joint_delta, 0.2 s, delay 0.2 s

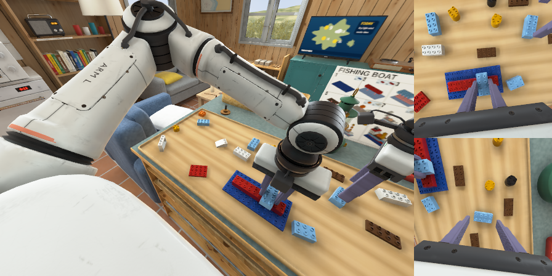R joints 109 26 -112 77 -70 81 -26, 545 -159 70, 0 1 -100, 95 -32 0, 78. L joints 116 15 -110 110 102 -70 88, 397 19 56, 14 0 -99, -3 -100 0, 30. Torso joints 275. Base. Camera 138 50 433, 61 45 -65, 59 -80 0

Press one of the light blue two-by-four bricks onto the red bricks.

R500500500499500500499500 L496501497501495503501485 B500500500
